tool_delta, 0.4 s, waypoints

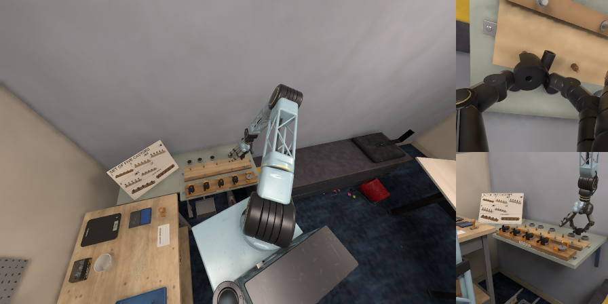R 127 1087 811, -16 99 6, -88 -12 -46, 44, tips 0 -36 175, 30 111 168, 0 32 177, -30 118 163. Base. Camera 2048, 0 79 61, 100 0 0

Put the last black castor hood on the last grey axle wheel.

R578523466496504501485t500515496i500497501m500479494r500487509 B500500500
